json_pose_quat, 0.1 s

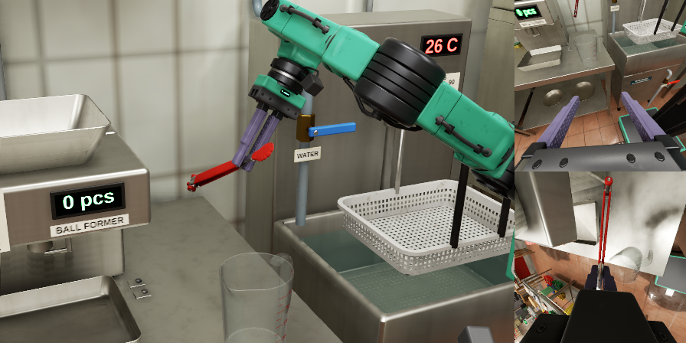R 381 -459 299, 54 11 -83, -84 13 -53, 9. L 403 24 183, -15 -83 -53, -98 18 -1, 80. Camera 804 475 686, -40 -84 -37, -91 42 3
{"right": {"position": [0.381, -0.459, 0.299], "rotation": [0.250, -0.645, 0.707, -0.147], "gripper": 0.009}, "left": {"position": [0.403, 0.024, 0.183], "rotation": [0.369, 0.560, -0.673, 0.312], "gripper": 0.080}}

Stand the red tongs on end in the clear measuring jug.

{"right": {"position": [0.395, -0.442, 0.321], "rotation": [0.283, -0.590, 0.747, -0.118], "gripper": 0.005}, "left": {"rotation": [0.368, 0.560, -0.673, 0.312]}}
